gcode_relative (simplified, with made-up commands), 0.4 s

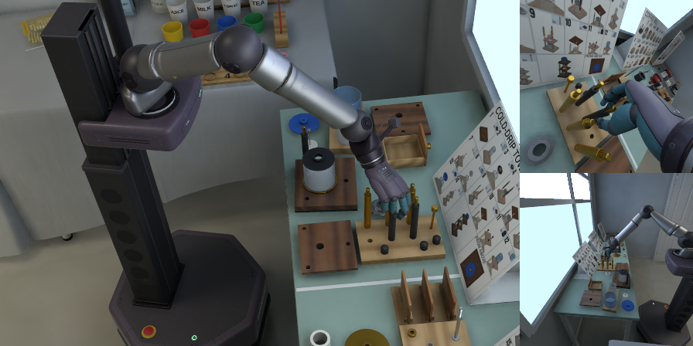R 681 -122 141, 0 0 -100, 77 -64 0, 25, tips 15 27 125, 24 67 126, 6 67 126, -10 40 66, -21 39 59. Base. Camera 726 -1293 1490, -21 66 -72, 97 20 -10

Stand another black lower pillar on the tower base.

G91 G1 X0.0 Y0.0 Z0.0 A0.0 B0.0 C0.0 S0.0
M100 (thumb) 0.1 5.4 0.1
M100 (index) 0.0 -5.7 0.1
M100 (middle) 0.0 -5.7 0.1
